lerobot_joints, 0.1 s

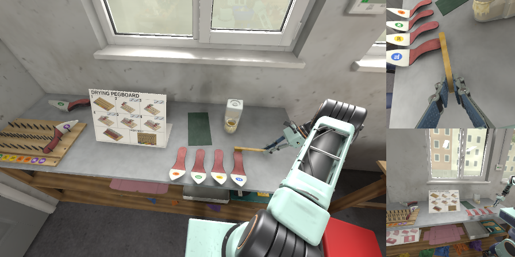R joints 34 75 -7 58 34 82 43, 509 -205 36, -11 64 -76, 98 -4 -17, 13. Torso joints 404. Base. Head 6 49. Camera -1 143 757, 65 7 -75, 10 -99 0
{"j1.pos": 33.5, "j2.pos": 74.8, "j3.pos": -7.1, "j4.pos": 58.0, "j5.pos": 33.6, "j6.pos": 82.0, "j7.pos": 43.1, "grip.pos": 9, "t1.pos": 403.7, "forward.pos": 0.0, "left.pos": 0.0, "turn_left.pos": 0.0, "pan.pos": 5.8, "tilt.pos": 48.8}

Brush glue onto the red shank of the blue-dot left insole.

{"j1.pos": 36.5, "j2.pos": 66.6, "j3.pos": -5.5, "j4.pos": 73.6, "j5.pos": 35.1, "j6.pos": 72.6, "j7.pos": 32.7, "grip.pos": 6, "t1.pos": 403.7, "forward.pos": -0.1, "left.pos": 0.2, "turn_left.pos": 0.0, "pan.pos": 5.6, "tilt.pos": 48.7}
